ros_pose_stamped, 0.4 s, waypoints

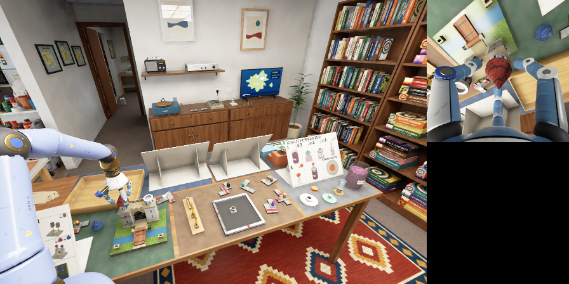R 497 -58 184, 0 1 -100, 88 48 0, 64, tips 0 -40 146, 34 20 147, -34 20 147. Base. Camera -207 -302 801, 85 -24 -47, -29 -96 -2
pose: {position: {x: 0.4971, y: -0.0581, z: 0.1839}, orientation: {x: -0.510, y: -0.860, z: -0.002, w: 0.003}}
gripper: {position: 0.0636}
thumb: {thumb_x: 0.0000, thumb_y: -0.0398, thumb_z: 0.1465}
index: {index_x: 0.0345, index_y: 0.0200, index_z: 0.1468}
middle: {middle_x: -0.0342, middle_y: 0.0203, middle_z: 0.1466}
base: {forward: 0.0000, left: 0.0000, turn_left: 0.000}

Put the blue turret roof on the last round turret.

pose: {position: {x: 0.4963, y: -0.0587, z: 0.2284}, orientation: {x: -0.510, y: -0.860, z: -0.002, w: 0.001}}
thumb: {thumb_x: 0.0000, thumb_y: -0.0395, thumb_z: 0.1465}
index: {index_x: 0.0353, index_y: 0.0209, index_z: 0.1468}
middle: {middle_x: -0.0343, middle_y: 0.0203, middle_z: 0.1465}
